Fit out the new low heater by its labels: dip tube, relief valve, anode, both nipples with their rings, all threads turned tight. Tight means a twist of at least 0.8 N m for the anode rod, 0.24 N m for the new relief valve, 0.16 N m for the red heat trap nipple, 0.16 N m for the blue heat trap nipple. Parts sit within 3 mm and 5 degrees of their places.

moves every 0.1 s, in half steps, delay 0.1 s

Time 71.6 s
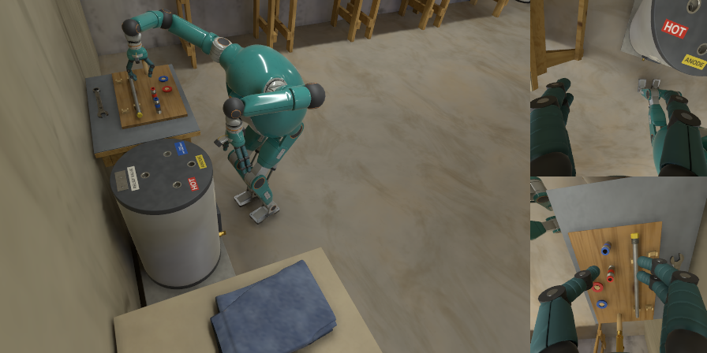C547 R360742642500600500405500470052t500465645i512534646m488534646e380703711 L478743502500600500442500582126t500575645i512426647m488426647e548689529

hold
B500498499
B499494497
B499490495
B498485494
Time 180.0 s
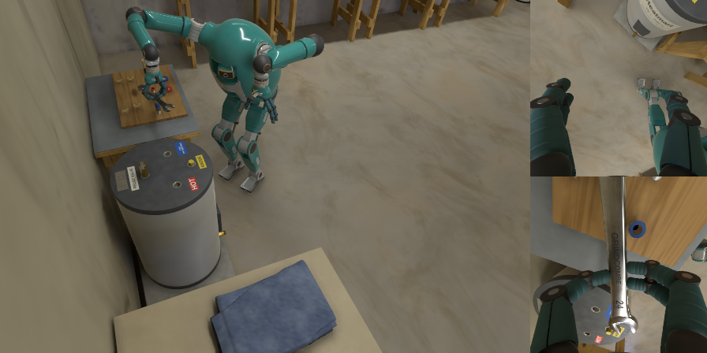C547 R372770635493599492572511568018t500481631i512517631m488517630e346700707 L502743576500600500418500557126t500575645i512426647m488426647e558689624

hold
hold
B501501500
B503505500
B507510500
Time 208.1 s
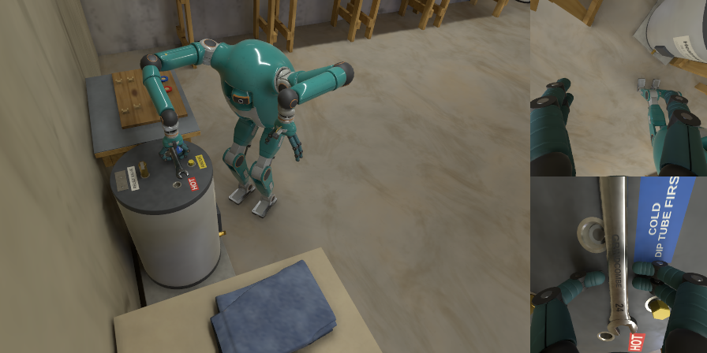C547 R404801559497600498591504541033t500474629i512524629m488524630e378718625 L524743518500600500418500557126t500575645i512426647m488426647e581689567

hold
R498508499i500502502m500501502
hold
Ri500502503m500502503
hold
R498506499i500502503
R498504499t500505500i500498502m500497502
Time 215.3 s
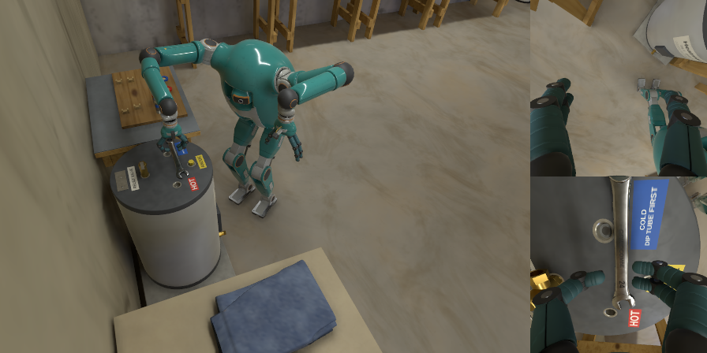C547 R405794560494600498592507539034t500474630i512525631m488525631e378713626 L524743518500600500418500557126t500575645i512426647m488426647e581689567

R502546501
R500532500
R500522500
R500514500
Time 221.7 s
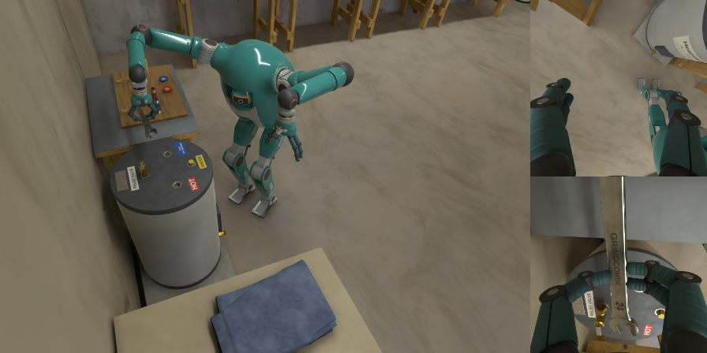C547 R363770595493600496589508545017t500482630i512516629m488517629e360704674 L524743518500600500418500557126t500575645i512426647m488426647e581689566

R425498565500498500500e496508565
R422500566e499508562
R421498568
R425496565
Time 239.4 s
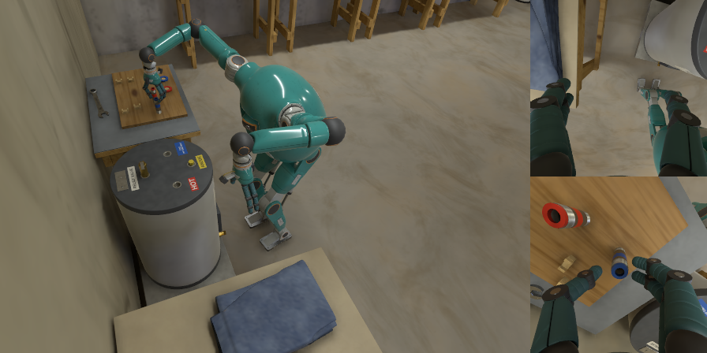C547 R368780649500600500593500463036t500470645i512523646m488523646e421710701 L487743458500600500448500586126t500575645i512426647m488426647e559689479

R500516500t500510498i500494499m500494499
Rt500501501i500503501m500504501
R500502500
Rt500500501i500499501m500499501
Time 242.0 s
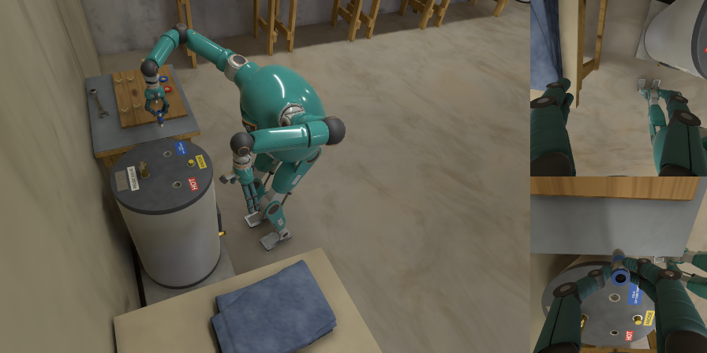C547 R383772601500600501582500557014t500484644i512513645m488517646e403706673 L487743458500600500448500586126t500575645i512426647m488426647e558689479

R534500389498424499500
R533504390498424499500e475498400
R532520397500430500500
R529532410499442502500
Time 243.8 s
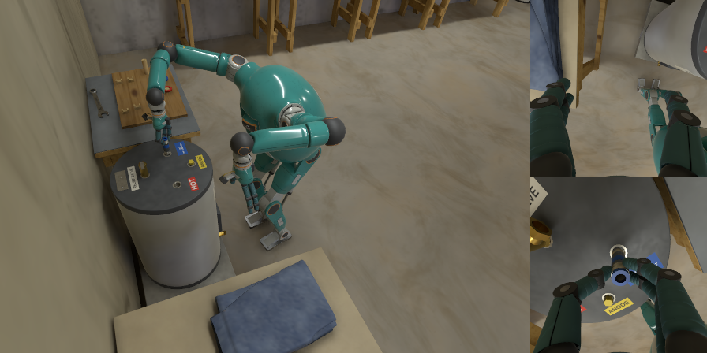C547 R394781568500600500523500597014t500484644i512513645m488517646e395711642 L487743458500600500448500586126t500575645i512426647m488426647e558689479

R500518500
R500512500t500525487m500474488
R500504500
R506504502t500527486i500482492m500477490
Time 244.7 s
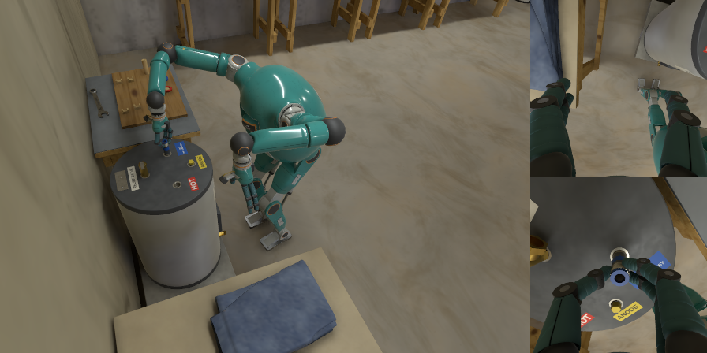C547 R393784568500600500555500584014t500483644i512513645m488517646e395711641 L487743458500600500448500586126t500575645i512426647m488426647e558689479

R500504500498616499500e503490499
R501504498498618499500
R499504497498616499500e503488497
R499504497498616499500
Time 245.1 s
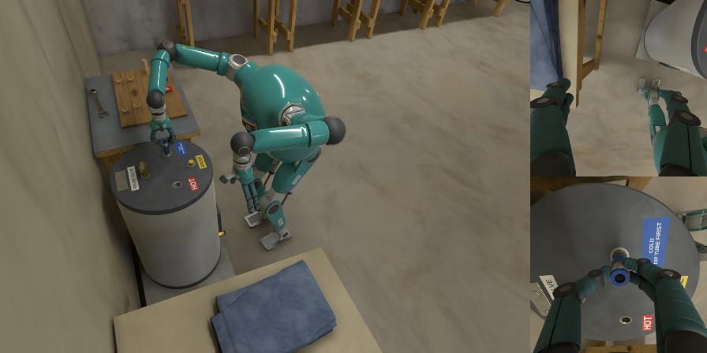C547 R393784568500600500600500500014t500483644i512513645m488517646e395709641 L487743458500600500448500586126t500575645i512426647m488426647e558689479

R499504497500618500500
R497504497500616500500e503488497
R496502499497618501500
R496502499499618502500e504486495
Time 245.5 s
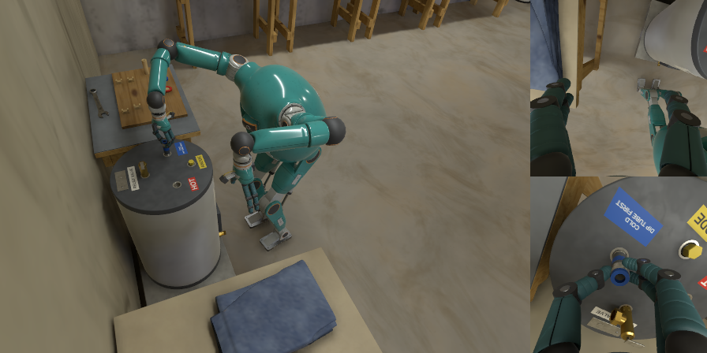C547 R394784568500600500572500431014t500483644i512513645m488517646e396707641 L487743458500600500448500586126t500575645i512426647m488426647e559689479

R496504499500616500500
R496504499500616500500e504488495
R496502500500618500500
R496502500500618500500e507482494
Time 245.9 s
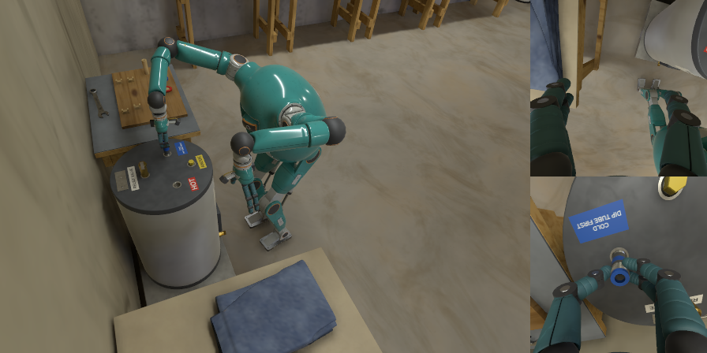C547 R394784568500600500493500400014t500483644i512513645m488517646e397704640 L487743458500600500448500586126t500575645i512426647m488426647e559689479

R496504500500618500500
R496504500500616500500
R495502502500616500500e506486491
R495502502500618500500
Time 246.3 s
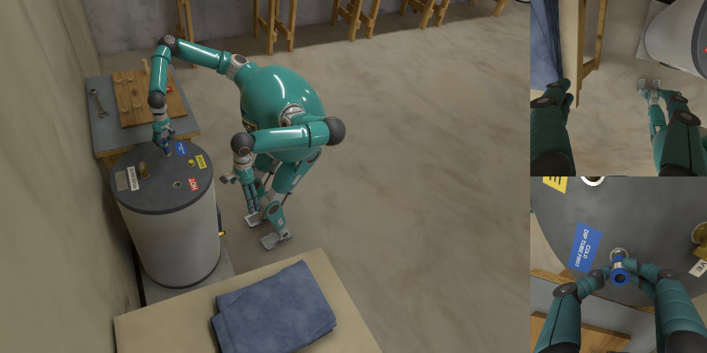C547 R394784567500600500419500441014t500483644i512513645m488517646e398700638 L487743458500600500448500586126t500575645i512426647m488426647e559689479

R497504503500618500500e507482492
R497504503501616498500
R497502503501618498500
R499502504501618498500e509482488
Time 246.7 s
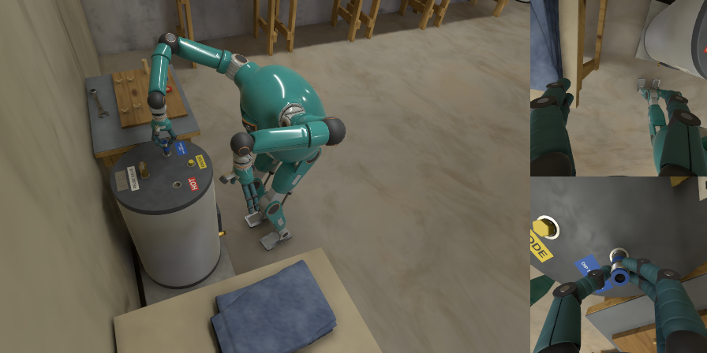C547 R394784567500600500403500524014t500483644i512513645m488517646e399697636 L487743458500600500448500586126t500575645i512426647m488426647e558689479

R499504502501618498500
R499502502500616500500
R501504503500608500500t500520490i500486494m500482493e510482491
R501504503498568499500t500507497i500495498m500494498
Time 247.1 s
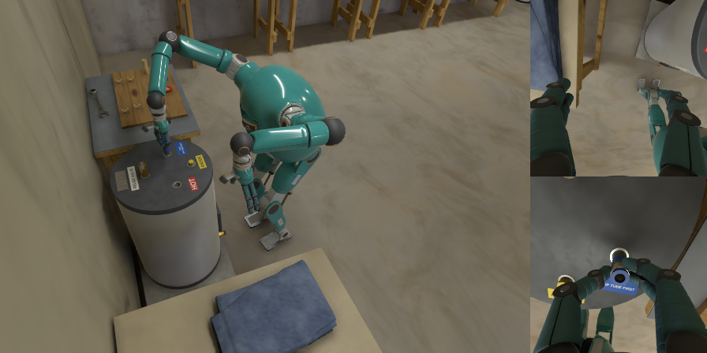C547 R393784567500600500455500589014t500483644i512513645m488517646e401693634 L487743458500600500448500586126t500575645i512426647m488426647e558689479

R502502501501526498500t500499500i500501500m500501500
Rt500498500i500502500m500502500
R504504501500500500500t500497500i500503500m500503500
Rt500496500i500504500m500504500
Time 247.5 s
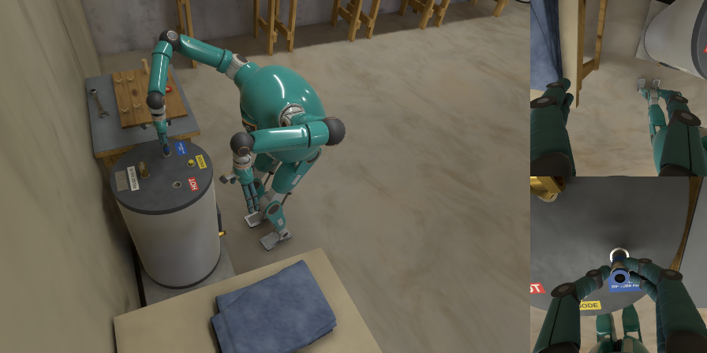C547 R393785567500600500465500594020t500480644i512516645m488520646e402693634 L487743458500600500448500586126t500575645i512426647m488426647e558689479

hold
R500500500t500499500i500502500
R500500500500492500500
R500500500500452500500
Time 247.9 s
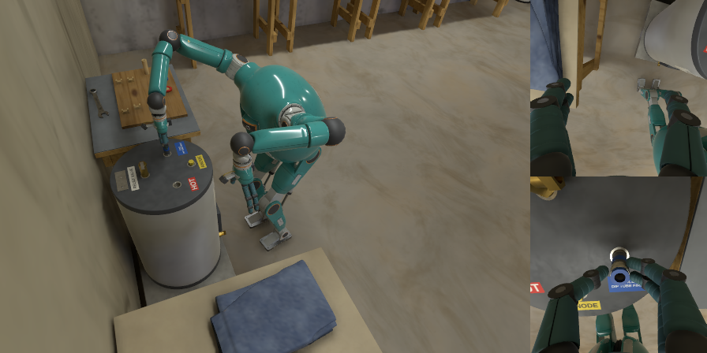C547 R394785567500600500463500593026t500478644i512519645m488523646e402693634 L487743458500600500448500586126t500575645i512426647m488426647e559689479

R502500501500408500500t500499501i500503501m500501500e492514510
R501500503500388500500t500498501i500504501
R499500502502384501500i500504501e492516510
R499500502502384501500t500498500
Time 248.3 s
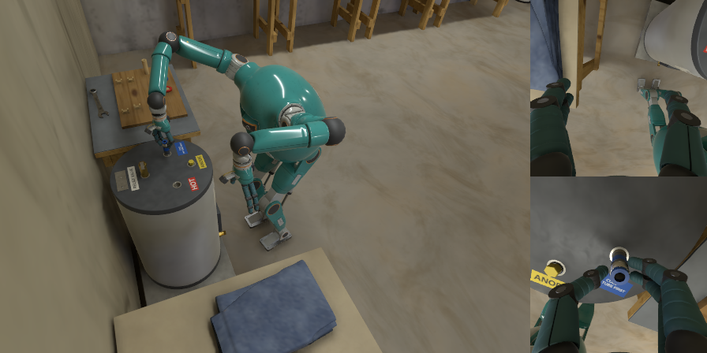C547 R394785568500600500408500540029t500476645i512522646m488524646e400696636 L487743458500600500448500586126t500575645i512426647m488426647e558689479

R500500500500384500500i500502500
R501500503500384500500t500499500e494514510
R499500502500386500500i500501500
R499500502500384500500e494512509
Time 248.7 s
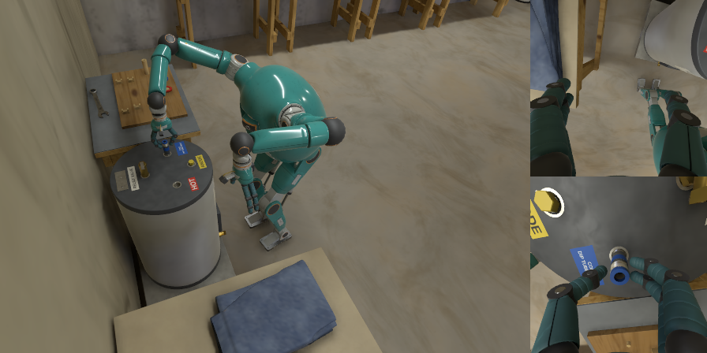C547 R394785568500600500416500446031t500475645i512524646m488524646e398700638 L487743458500600500448500586126t500575645i512426647m488426647e558689479

R499500502502384501500
R497500501501384503500
R497502501500384500500e496512505
R498500499500384500500
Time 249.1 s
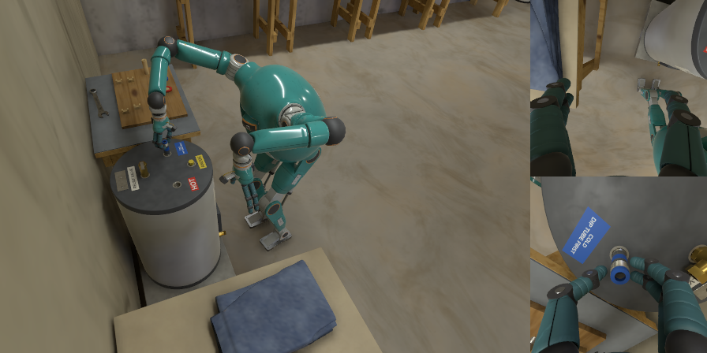C547 R394785568500600500478500402031t500475645i512524646m488524646e397703639 L487743458500600500448500586126t500575645i512426647m488426647e558689479

R498498499500384500500
R498500499502386501500e496512505
R498502499502384501500
R498500499500384500500e497508501
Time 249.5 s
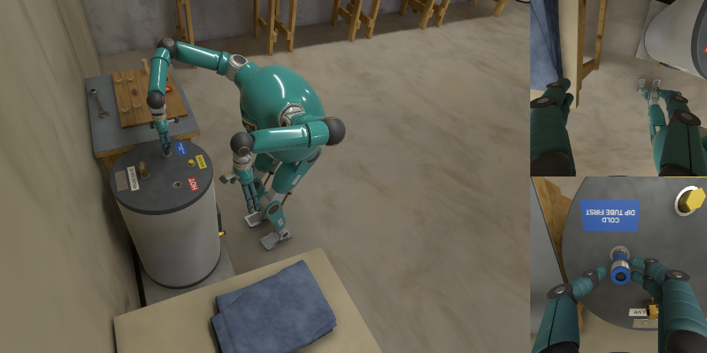C547 R393785568500600500562500421031t500475645i512524646m488524646e396707640 L487743458500600500448500586126t500575645i512426647m488426647e559689479

R498500499500386500500
R499500497499384502500
R501502498499384502500e497510501
R501500498502384501500
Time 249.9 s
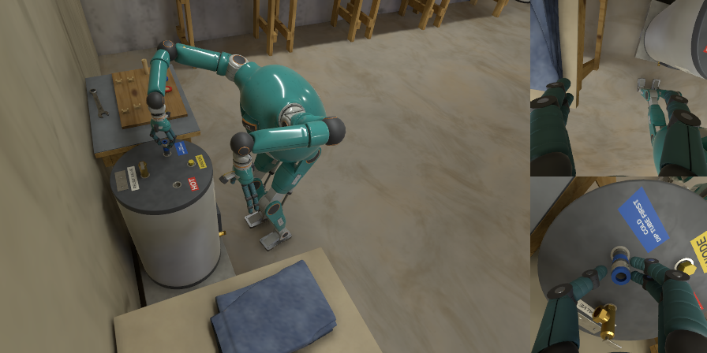C547 R393785568500600500600500507031t500475645i512524646m488524646e395709641 L487743458500600500448500586126t500575645i512426647m488426647e558689479

R501498498502384501500
R501500498500382500500e497510501
R500502500500386500500t500503500i500497500m500496500
R503500499499386502500t500511500i500489500m500489500
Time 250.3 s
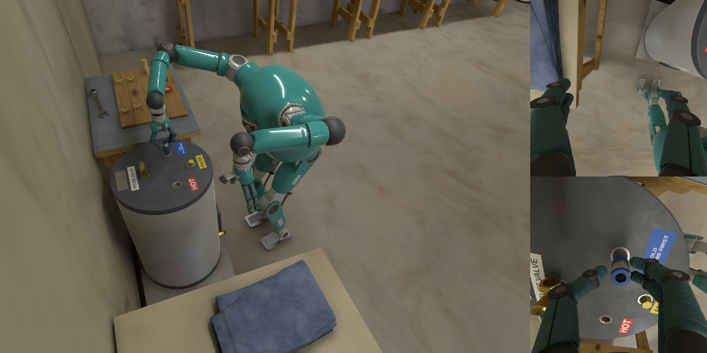C547 R393785567500600500567500575031t500476645i512523646m488523646e395711641 L487743458500600500448500586126t500575645i512426647m488426647e559689479

R503500499501390503500t500507498i500495499m500495499e499506502
R501500498502432501500t500501500i500498500m500498500
R500500500500476500500t500503499i500498499m500497499
Rt500515495i500488497m500487496
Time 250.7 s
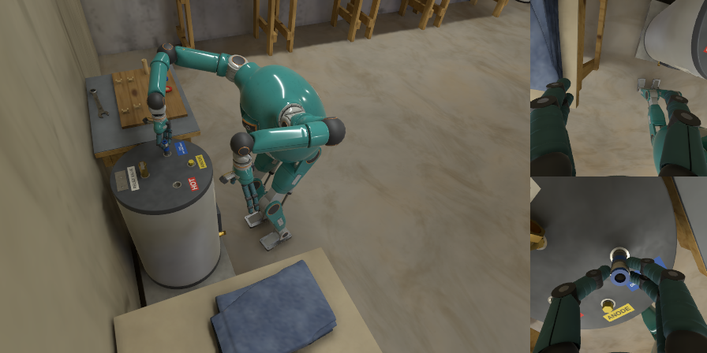C547 R394785567500600500520500598021t500481645i512519646m488518646e394712641 L487743458500600500448500586126t500575645i512426647m488426647e559689479

Rt500526488i500479492m500479492
R498500499500510500500t500526487i500480492m500479491
R498500499500550500500t500526487
R498500499500592500500t500523489i500483493m500481492e503490499
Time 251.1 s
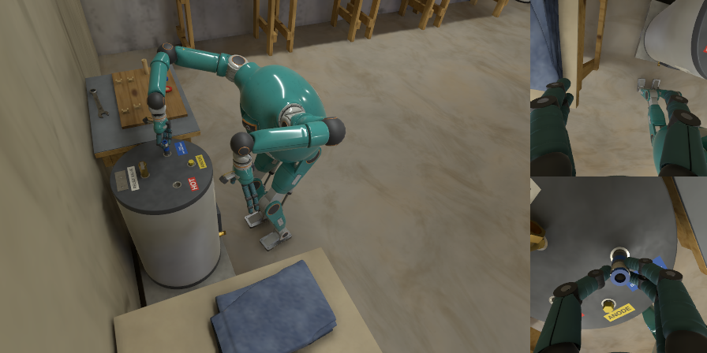C547 R393785567500600500535500594015t500483644i512516646m488516646e394712641 L487743458500600500448500586126t500575645i512426647m488426647e559689479

R497498501500612500500t500520491i500485494m500483493
R499500502498614499500e503490499
R499500502498618499500
R499498502498616499500t500523489i500482493m500481492e503490499
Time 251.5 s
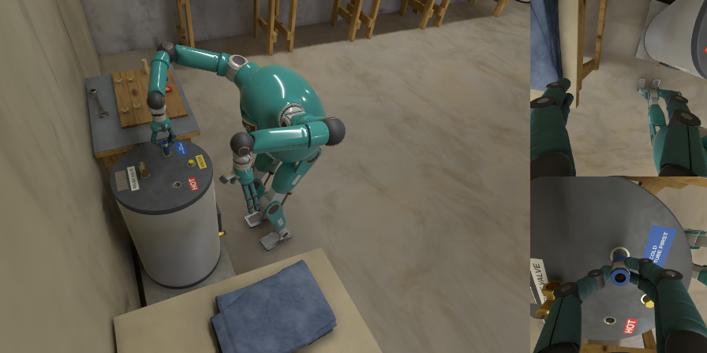C547 R393785568500600500594500534016t500483644i512516646m488516646e395710641 L487743458500600500448500586126t500575645i512426647m488426647e558689479

R499500502500614500500t500522490i500484494m500482493
R500500500500616500500t500520491i500485494m500483493e503488497
R500498500498616499500
R500498500498616499500e504484500
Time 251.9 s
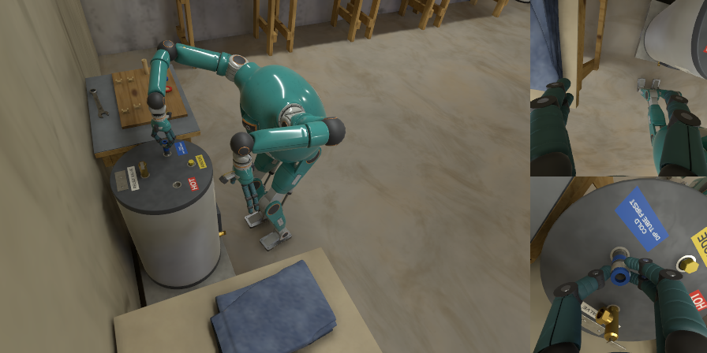C547 R393785568500600500586500449016t500483645i512516646m488516646e395708640 L487743458500600500448500586126t500575645i512426647m488426647e558689479

R500500500498616499500t500523489i500482493m500481492
R500500500500616500500t500526487i500480492m500479491e504486495
R500498500500616500500t500528485i500478490m500477490
R500500500498616499500e506482496
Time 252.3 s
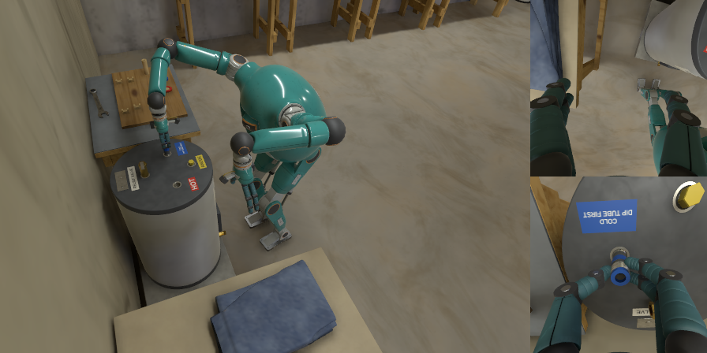C547 R394785568500600500516500401015t500484644i512516646m488516646e396705640 L487743458500600500448500586126t500575645i512426647m488426647e559689479

R501498498498618499500
R501498498500618500500
R501500498500616500500e506486491
R501498498498616499500
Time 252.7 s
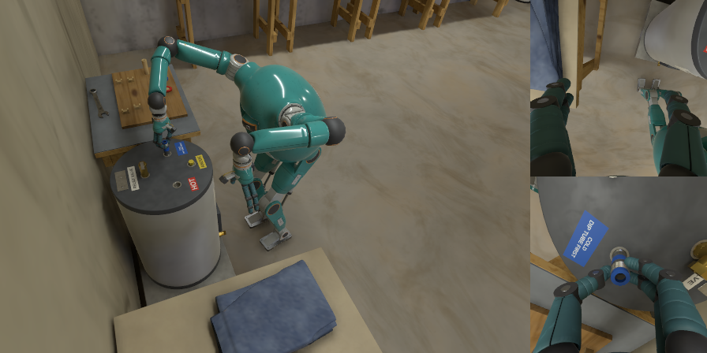C547 R394785568500600500426500433015t500484644i512516646m488516646e398702638 L487743458500600500448500586126t500575645i512426647m488426647e558689479

R499498497498616499500e507484494
R499498497498616499500t500526486i500480491m500478490
R499498497500616500500t500521490i500484494m500482493e507482492
R499498497500616500500t500524488i500482493m500480492
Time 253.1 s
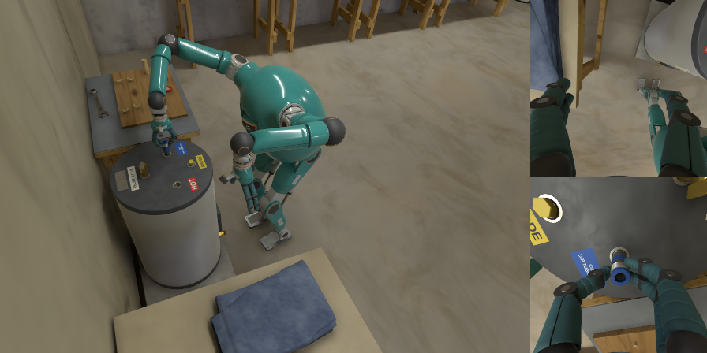C547 R394785568500600500400500503015t500483645i512516646m488516646e399699637 L487743458500600500448500586126t500575645i512426647m488426647e559689479

R499498497500616500500t500520491i500485494m500484494e508482490
R498500499498616499500t500523489i500482493m500481492
R498500499498616499500t500526486i500480491m500478490e510480491
R498498499500608500500t500521490i500484493m500483493
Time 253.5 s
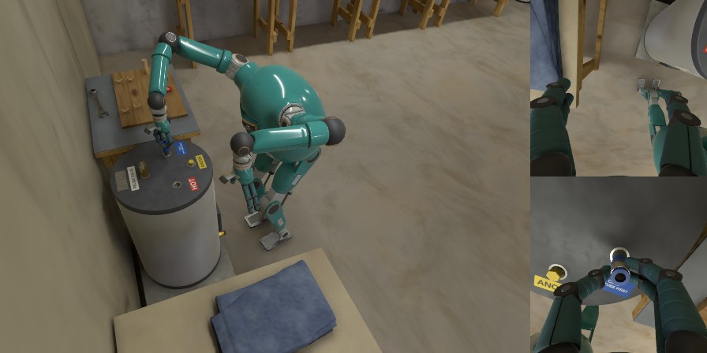C547 R394785567500600500448500585015t500483645i512516646m488516646e401695635 L487743458500600500448500586126t500575645i512426647m488426647e558689479

R498498499500568500500t500507497i500494498m500494498
Rt500499500i500501500m500501500
Rt500498500i500502500m500502500
R500500500500500500500t500497500i500503500m500503500
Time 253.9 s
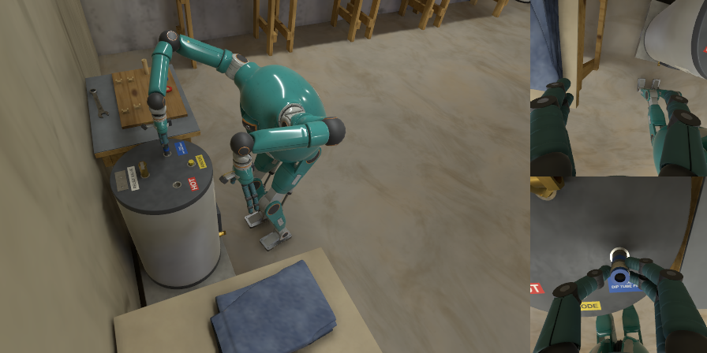C547 R394785567500600500465500594020t500481645i512518646m488518647e401693634 L487743458500600500448500586126t500575645i512426647m488426647e558689479

Rt500497500i500504500m500504500
R500500500t500494500i500506500m500506500
Rt500496500
Ri500503500m500503500
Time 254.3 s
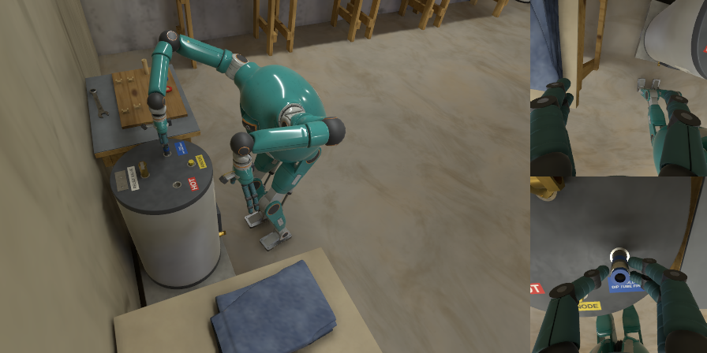C547 R394785567500600500465500594030t500476645i512523646m488523647e401693634 L487743458500600500448500586126t500575645i512426647m488426647e558689479

hold
R500500500500492500500
R502500501500452500500t500499501e497506503
R502500501500408500500
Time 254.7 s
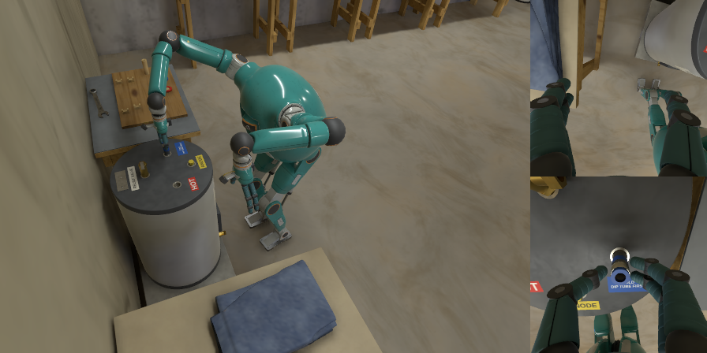C547 R394785567500600500443500582032t500475645i512524646m488524647e401694634 L487743458500600500448500586126t500575645i512426647m488426647e559689479

R501500503500388500500e492516510
R501502503502384501500
R502500501502384501500
R499500502500386500500e493516508
